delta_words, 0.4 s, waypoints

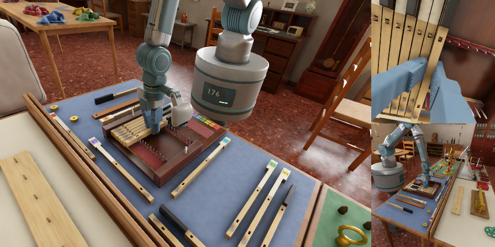R -68 426 515, 1 100 -2, 75 -2 -66, 11. Base. Camera 1196, 6 60 80, 100 -10 0

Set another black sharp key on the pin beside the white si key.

R right 1 down 1 near 1 tipaway 0 open 15 B500500500
